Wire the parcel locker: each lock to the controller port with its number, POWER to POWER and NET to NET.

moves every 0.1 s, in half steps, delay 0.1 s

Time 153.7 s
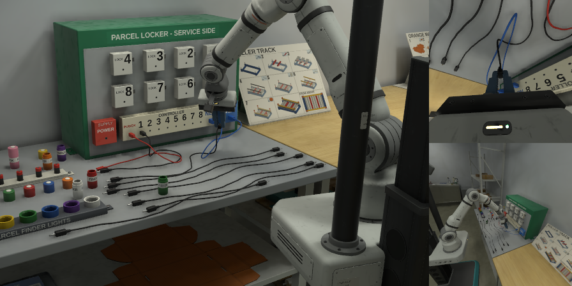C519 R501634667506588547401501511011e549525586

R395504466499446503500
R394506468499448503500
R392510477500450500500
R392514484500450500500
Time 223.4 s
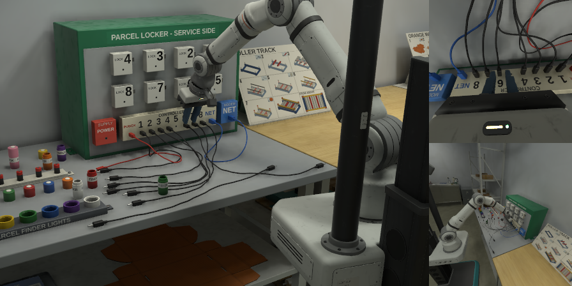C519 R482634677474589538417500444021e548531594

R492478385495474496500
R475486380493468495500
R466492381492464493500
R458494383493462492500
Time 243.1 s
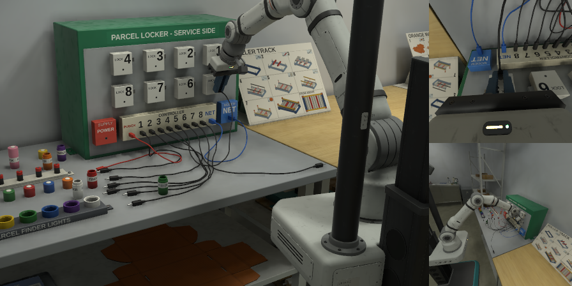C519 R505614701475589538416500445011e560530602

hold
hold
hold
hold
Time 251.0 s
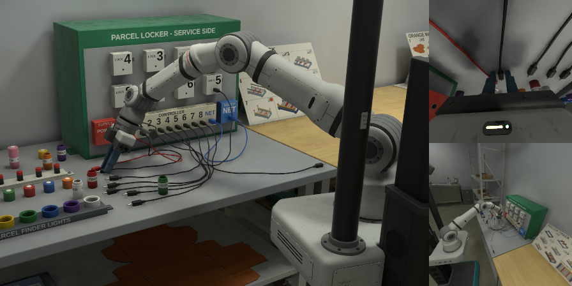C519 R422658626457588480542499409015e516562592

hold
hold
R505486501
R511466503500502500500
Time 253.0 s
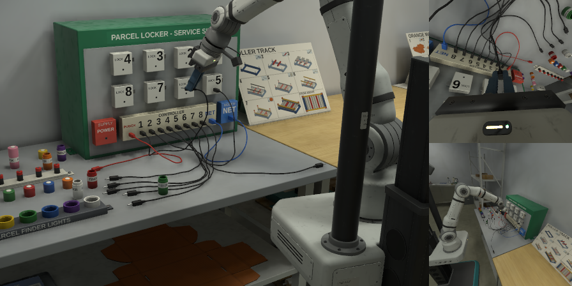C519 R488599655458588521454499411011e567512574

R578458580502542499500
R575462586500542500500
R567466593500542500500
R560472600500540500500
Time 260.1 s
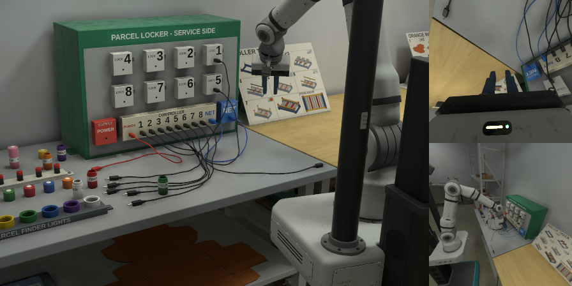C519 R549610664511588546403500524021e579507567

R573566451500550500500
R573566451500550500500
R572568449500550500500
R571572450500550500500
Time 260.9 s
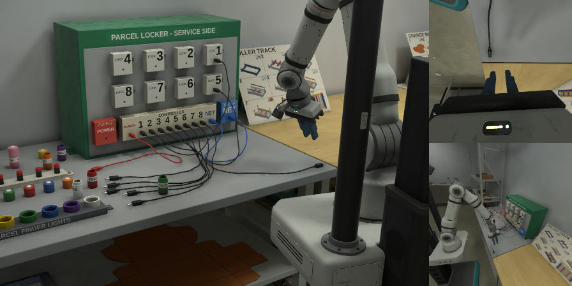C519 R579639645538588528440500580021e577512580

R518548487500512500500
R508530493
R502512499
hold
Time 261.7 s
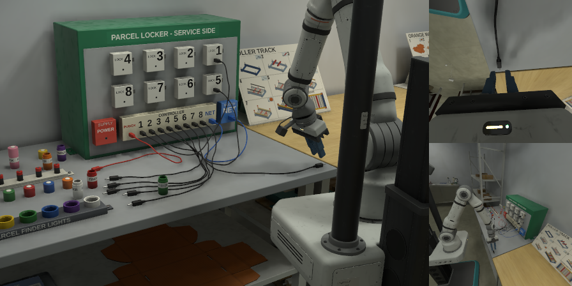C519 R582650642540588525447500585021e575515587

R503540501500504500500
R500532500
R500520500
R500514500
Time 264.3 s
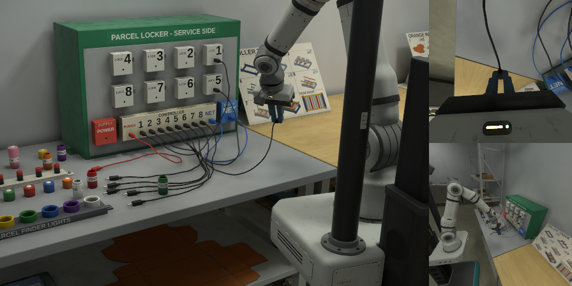C519 R545623652517588544406501534011e574508568

R393484518500448500500
R392486521500448500500
R395484526498448501500
R395482530498448501500
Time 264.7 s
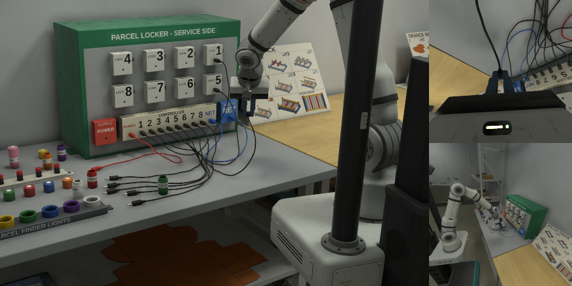C519 R522620655500588547400501497011e569510571

R397478541501448502500
R399476549501450502500
R403474560500454500500
R406478570500458500500
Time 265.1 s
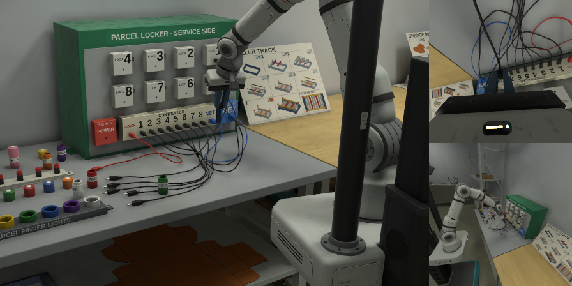C519 R501615665483589543407501463011e562515578

R420486574500466500500
R436496569501476502500
R456502553501488502500
R473506537
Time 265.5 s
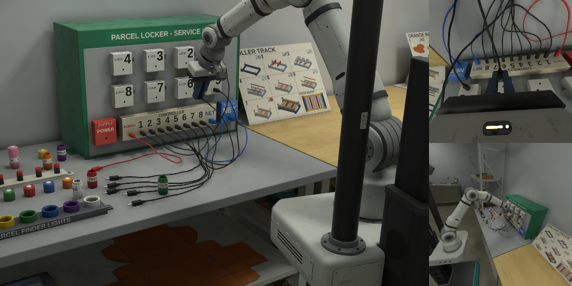C519 R486614678475589539415500447011e555523589

R488502519
R497500506
hold
hold
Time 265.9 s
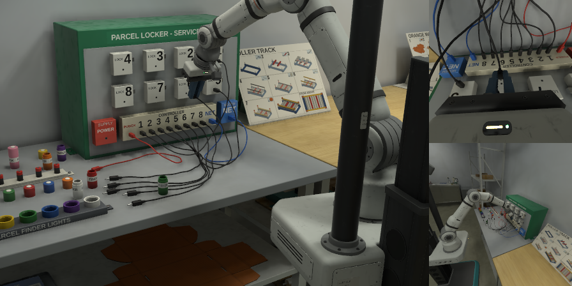C519 R485615681475588539415500447011e553525591

R500500500500498500500
R499500503
R496498509
R491498517
R491498517
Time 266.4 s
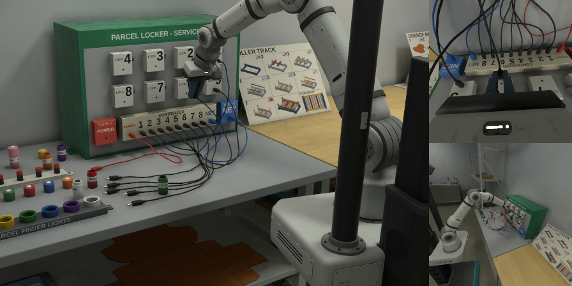C519 R484615682475588539416500446011e553526592

R492498514
R494498510
R494500510
R497500506
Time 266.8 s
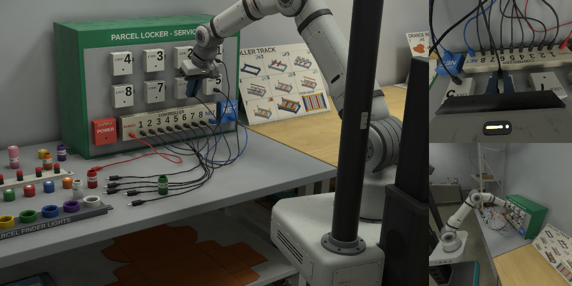C519 R482615685475589539416500446011e551528594

hold
hold
hold
R496498509
R492498514
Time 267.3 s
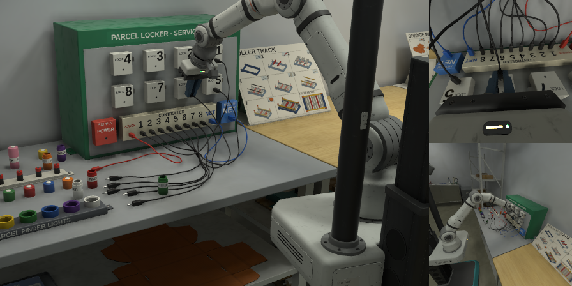C519 R482615686475589539416500446011e551529594

R489498520
R490500519
R489500518
hold
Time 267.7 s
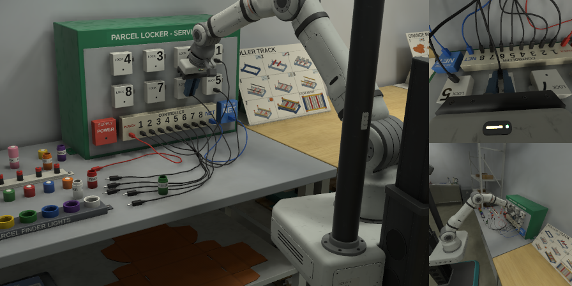C519 R481615687475589538416500446011e550531596

hold
hold
R492500514
hold
R495500507
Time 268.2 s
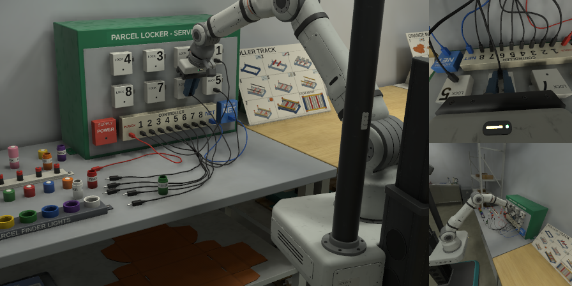C519 R481615687476589538416500446011e549531596

R502500499
R502500496
hold
hold
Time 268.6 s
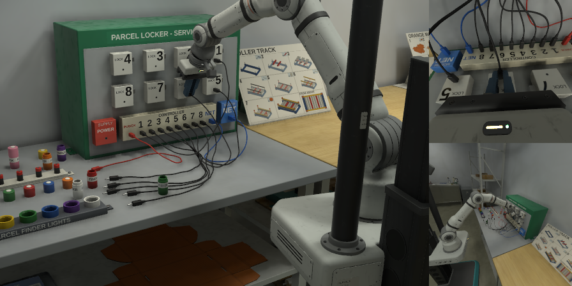C519 R481615687474588539416500446011e550530595

R502498499500500500500
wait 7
R500498500500500500510
hold
hold
hold
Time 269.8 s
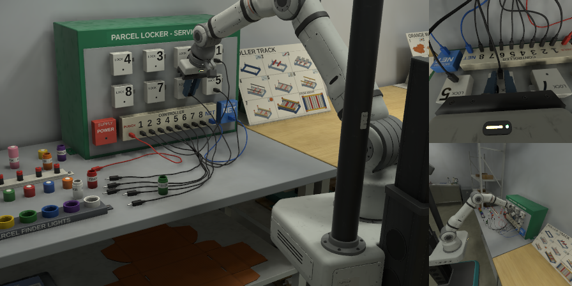C519 R481615688474588539416500446021e550530595

hold
R506490490
R514472476
R519462450499494498500
R520468422499488498500
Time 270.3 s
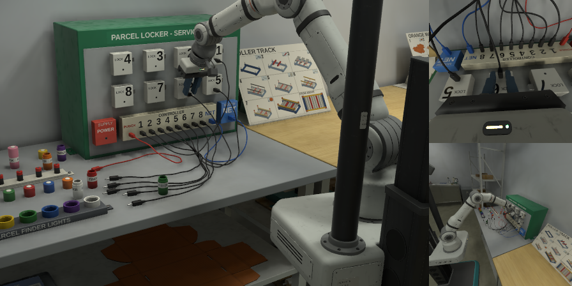C519 R483611684474588539416500445021e553525591

R506488402500478500500
R487508390500468500500
R469526391499460498500
R455534397497456499500
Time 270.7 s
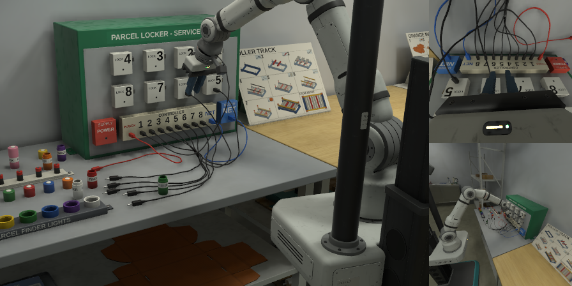C519 R483610664468588534428500431021e558517579

R445538405498454501500
R440538412500454500500
R436542417500454500500
R430542423498454501500
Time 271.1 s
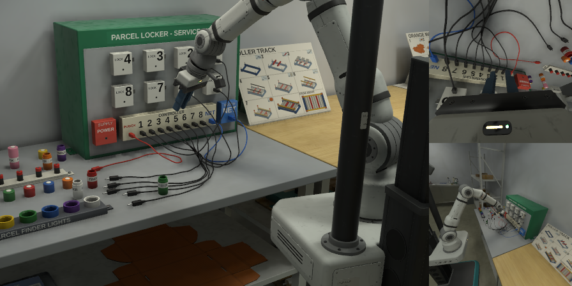C519 R472617644459588522454501411021e554518576

R426542427498452501500
R423542431500452500500
R421544435500452500500
R418546438500452500500
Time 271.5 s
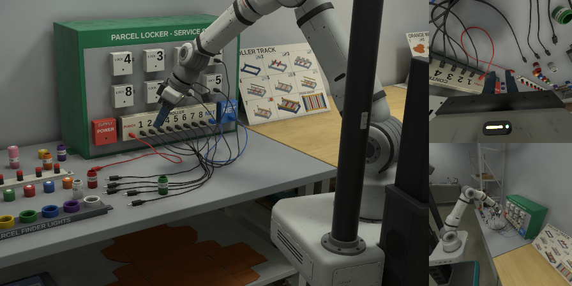C519 R456627629454589507486500401021e544523578

R417550444498452501500
R418556446498454501500
R427558454500458500500
R442560464500466500500
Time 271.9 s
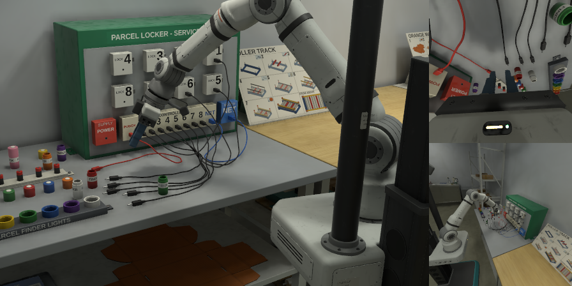C519 R440638616455589490520499402021e530535580

R461554476500478500500
R480546489
R493528495499496503500
hold
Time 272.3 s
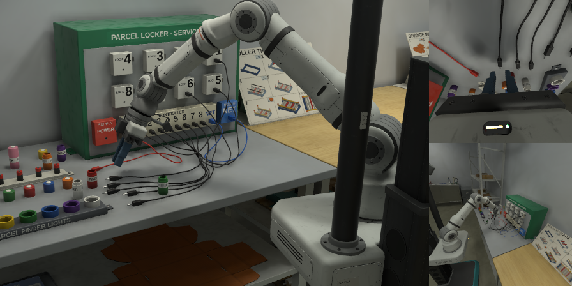C519 R433649612457589484533499406021e524542582

R500500500500500500500
hold
hold
R501504502
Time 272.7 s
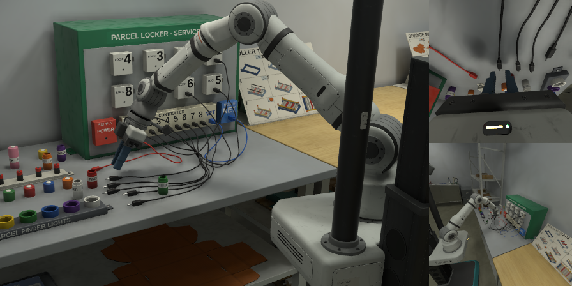C519 R432649612456589484534499406021e524543582

R497518502500504500500
R491532501500508500500
R492538498500508500500
R497532499
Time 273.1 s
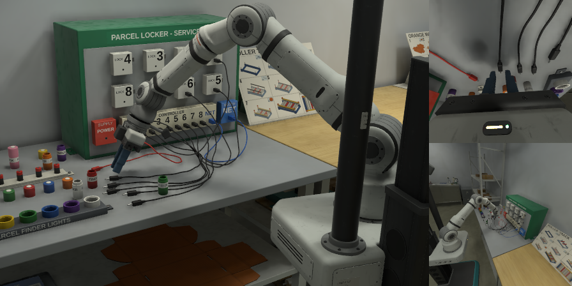C519 R431654612456589485530499405021e522546583

R502522499
R501514502
hold
hold
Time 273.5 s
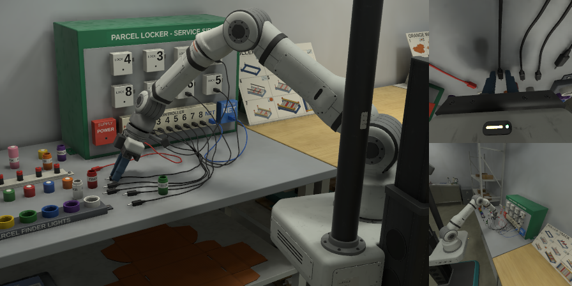C519 R431658612456588486529499404021e521547583

R500502500500500500479
hold
hold
hold
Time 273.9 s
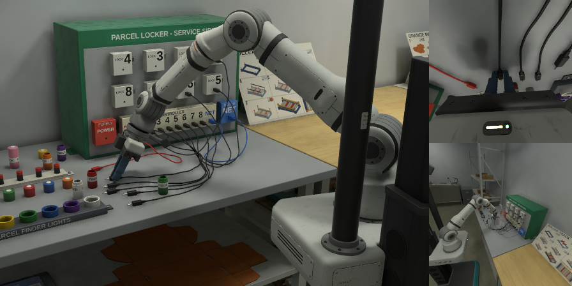C519 R431658611456588486529499404011e521547583

R501498502
R506482503
R512458505500504500500
R524432509501510502500
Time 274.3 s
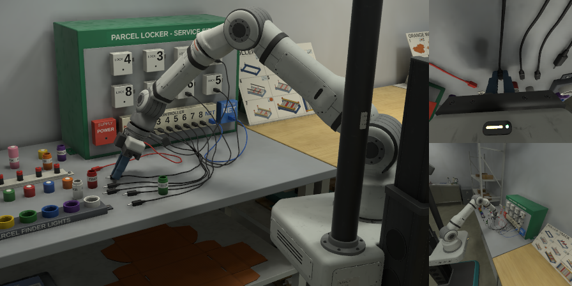C519 R432654612455588486528499404011e523544583

R538418515500516500500
R551406524500522500500
R558404529500528500500
R566406534500532500500
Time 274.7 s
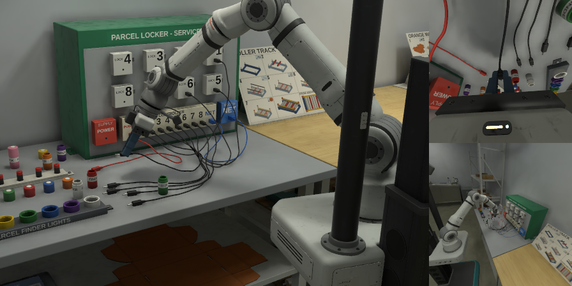C519 R442636617453588494513500401011e534531579

R568410537499534498500
R569414543499536498500
R569420548500538500500
R569424552500540500500
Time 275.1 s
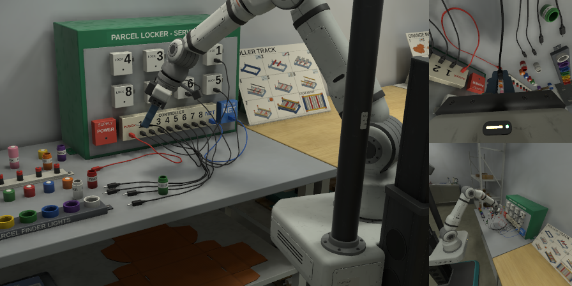C519 R456617626453588505487499401011e549519574

R568426553500540500500
R566432559501542497500
R567436565501542497500
R564442572500542500500
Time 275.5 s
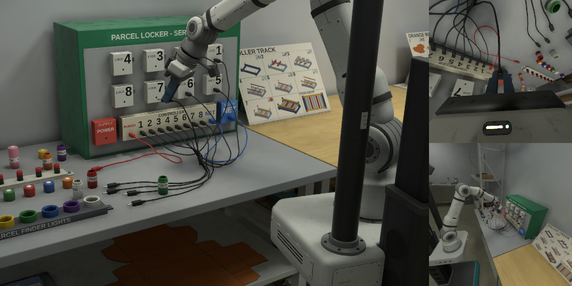C519 R470603639458589519459500409011e559513571

R561446578500542500500
R557452583500544500500
R553456587502544499500
R546464596502542499500
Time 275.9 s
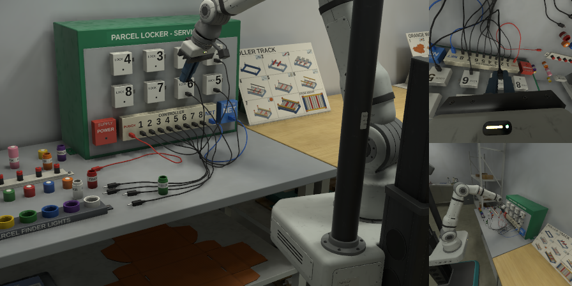C519 R482592656465588531433499426011e564512573

R537472601500538500500
R521486596500532500500
R507494584500524500500
R495502563502514499500
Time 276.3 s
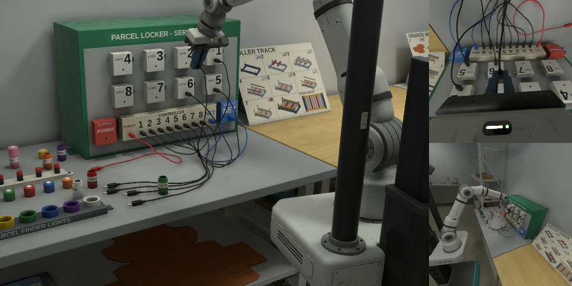C519 R486589676473589538417499444011e560518582

R491504540502506499500
R492504518
hold
R500498500
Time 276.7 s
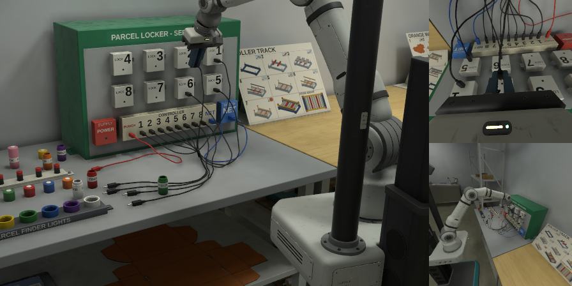C519 R485590681475589539416500446011e557521586

hold
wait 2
R493500508
R487498517499500503500
R488500519
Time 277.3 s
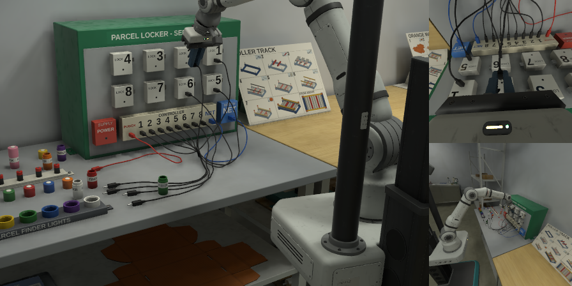C519 R484589683474589539416499446011e556522588

R492500514
R493498511
R492500509
R495500507
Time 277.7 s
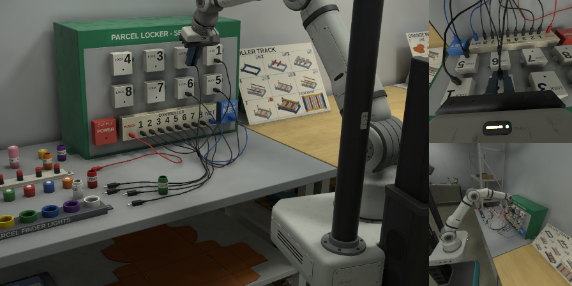C519 R482590685474589539416499446011e555524590

hold
hold
R493498508
R490498515
R488498519
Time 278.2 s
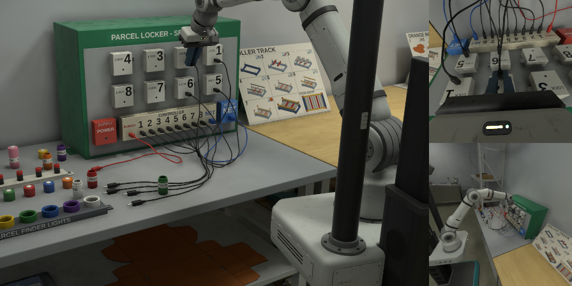C519 R481590686475589538416499446011e554525591

R488498519503500501500
R488500519
hold
hold
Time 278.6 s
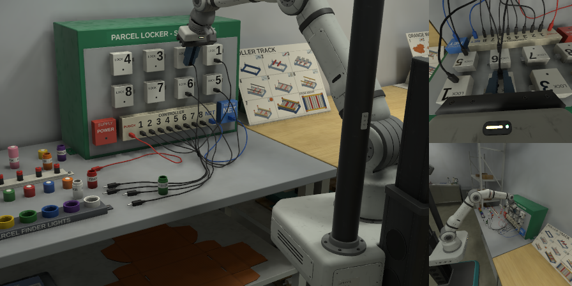C519 R481590688475589538416499446011e552527593

R488498516
R489498518
R493498508
R500498500
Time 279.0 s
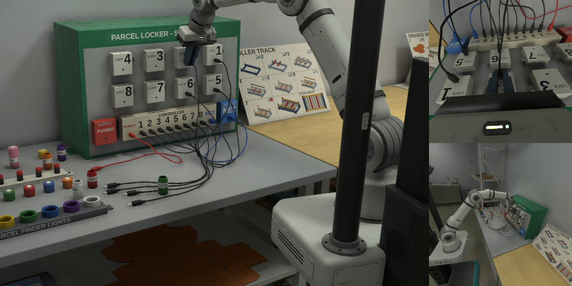C519 R481590687475589537416499446011e552527593

R501498497
hold
R501498497
hold
R501498497500500500510
hold
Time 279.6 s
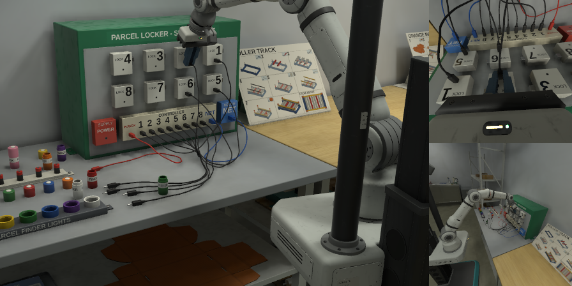C519 R481590688474588539416499446011e553525591

hold
hold
R502496496
R508482486
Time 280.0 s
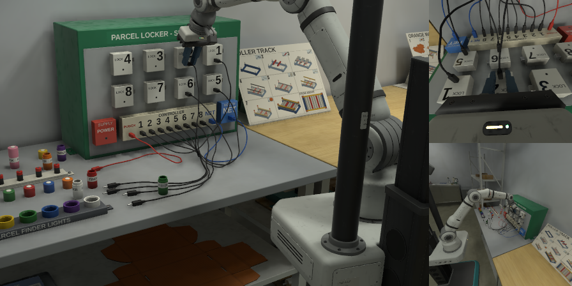C519 R481589687474588539416499446021e554525591

R515468470500498500500
R520468438500492500500
R518484411500484500500
R507508392500474500500
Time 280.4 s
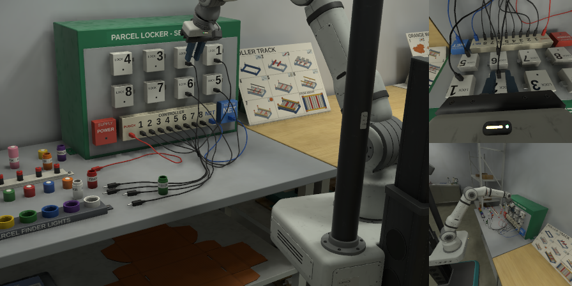C519 R484584676472588538419499441021e560517582

R493530387500464500500
R478546390500460500500
R471550394499458498500
R466552397499458498500
